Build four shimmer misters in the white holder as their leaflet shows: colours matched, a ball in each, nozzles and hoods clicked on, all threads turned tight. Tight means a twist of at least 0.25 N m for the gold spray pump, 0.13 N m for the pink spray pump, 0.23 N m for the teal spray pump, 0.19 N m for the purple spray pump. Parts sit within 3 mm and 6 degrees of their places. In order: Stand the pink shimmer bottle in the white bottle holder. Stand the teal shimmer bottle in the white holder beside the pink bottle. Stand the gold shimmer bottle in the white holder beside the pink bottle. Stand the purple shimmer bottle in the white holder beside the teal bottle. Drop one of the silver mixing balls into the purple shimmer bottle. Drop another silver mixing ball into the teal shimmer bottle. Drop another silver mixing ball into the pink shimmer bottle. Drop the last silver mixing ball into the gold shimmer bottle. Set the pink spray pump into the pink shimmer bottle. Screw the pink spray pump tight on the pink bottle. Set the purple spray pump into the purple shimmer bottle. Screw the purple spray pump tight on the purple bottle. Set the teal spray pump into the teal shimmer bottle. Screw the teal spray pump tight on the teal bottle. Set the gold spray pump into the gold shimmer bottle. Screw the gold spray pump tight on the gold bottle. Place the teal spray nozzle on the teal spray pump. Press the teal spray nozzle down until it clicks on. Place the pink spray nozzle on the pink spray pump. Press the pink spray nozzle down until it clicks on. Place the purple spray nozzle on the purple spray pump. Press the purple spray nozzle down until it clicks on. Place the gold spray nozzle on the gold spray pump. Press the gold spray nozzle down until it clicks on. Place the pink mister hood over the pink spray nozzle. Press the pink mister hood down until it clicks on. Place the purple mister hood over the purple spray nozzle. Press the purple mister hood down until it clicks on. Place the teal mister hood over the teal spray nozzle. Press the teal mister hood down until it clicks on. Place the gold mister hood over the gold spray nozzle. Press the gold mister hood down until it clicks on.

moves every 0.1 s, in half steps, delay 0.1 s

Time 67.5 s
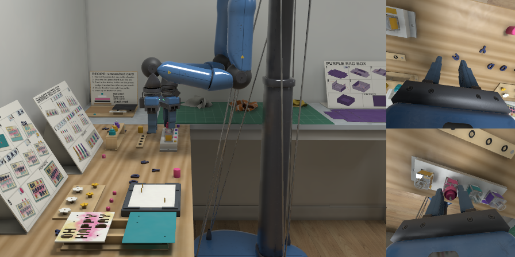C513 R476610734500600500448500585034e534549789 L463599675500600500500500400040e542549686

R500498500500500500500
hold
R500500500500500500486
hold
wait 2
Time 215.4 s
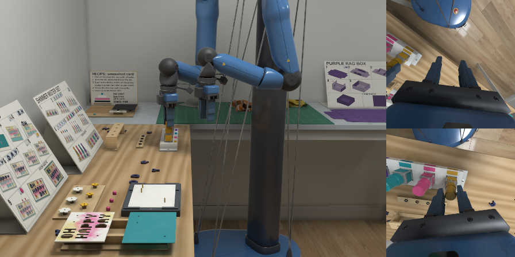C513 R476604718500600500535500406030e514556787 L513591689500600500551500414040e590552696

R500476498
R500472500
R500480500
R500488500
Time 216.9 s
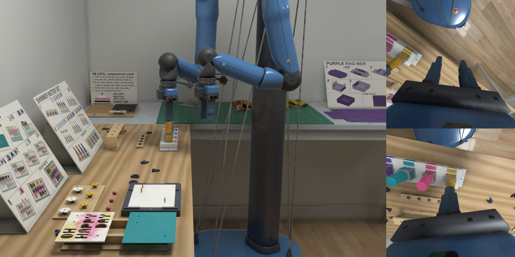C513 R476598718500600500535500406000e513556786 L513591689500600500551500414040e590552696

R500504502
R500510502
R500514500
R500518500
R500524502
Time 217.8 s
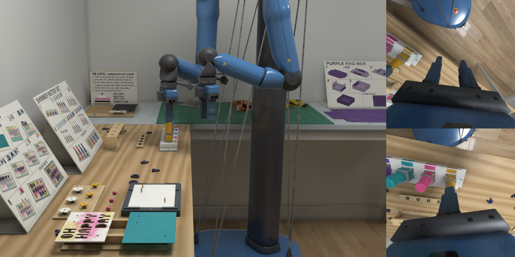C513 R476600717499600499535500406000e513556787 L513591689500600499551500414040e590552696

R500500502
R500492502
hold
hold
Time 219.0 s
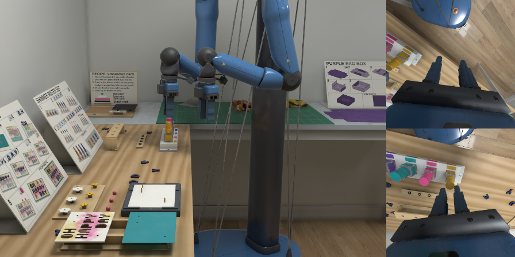C513 R475592717493600497539500408033e514556788 L513591689500600500551500414040e590552696

R496470498492490519500
R496470496492490519500
R496470496492492517500
R496470498493496511500
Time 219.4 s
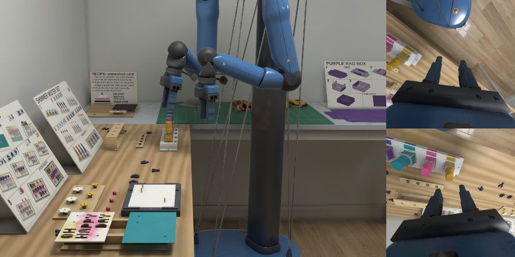C513 R474585717479597490545500411040e516556792 L513591689500600500551500414040e590552696

R500472500496498504500
R500484500
hold
hold
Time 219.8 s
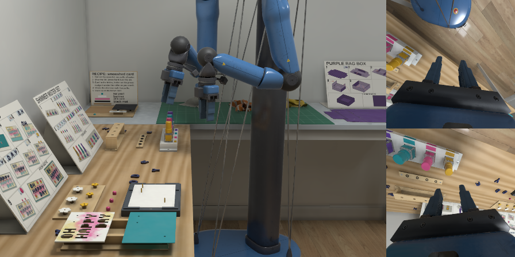C513 R474581717477597488546500411040e516556792 L513591689500600500551500414040e590552696

R500500500
hold
hold
hold
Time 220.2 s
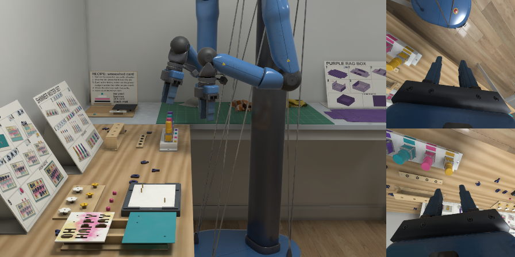C513 R474581717477597488546500411040e515556791 L513591689500600500551500414040e590552696

hold
hold
hold
hold
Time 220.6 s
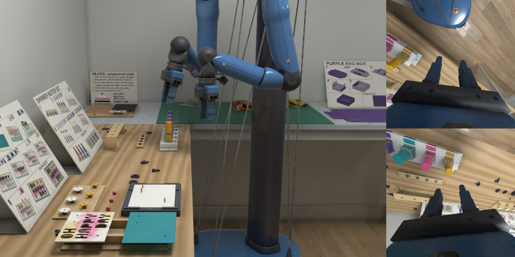C513 R474581717477597488546500411040e515556791 L513591689500600500551500414040e590552696

done
